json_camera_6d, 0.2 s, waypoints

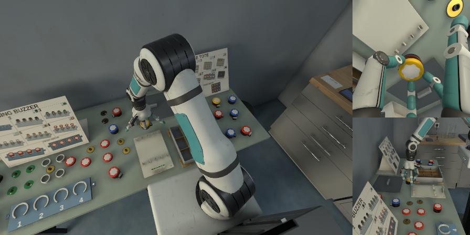R -184 27 935, -1 56 83, -23 -81 54, 51, tips 0 -33 147, 104 -34 137, 20 27 147, -19 27 147, -106 -34 135. Base. Camera 1687, 0 -58 -82
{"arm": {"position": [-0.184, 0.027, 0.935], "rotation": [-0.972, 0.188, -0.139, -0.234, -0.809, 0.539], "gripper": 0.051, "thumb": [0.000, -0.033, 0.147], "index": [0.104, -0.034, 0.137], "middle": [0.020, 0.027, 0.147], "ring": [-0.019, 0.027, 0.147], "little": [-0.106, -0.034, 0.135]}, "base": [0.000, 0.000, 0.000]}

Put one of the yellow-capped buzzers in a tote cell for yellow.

{"arm": {"position": [-0.130, 0.024, 0.937], "rotation": [-0.999, -0.039, 0.012, 0.039, -0.830, 0.556], "gripper": 0.036, "thumb": [0.000, -0.030, 0.146], "index": [0.109, -0.036, 0.132], "middle": [0.019, 0.026, 0.146], "ring": [-0.018, 0.024, 0.146], "little": [-0.106, -0.034, 0.135]}, "base": [0.000, 0.000, 0.000]}
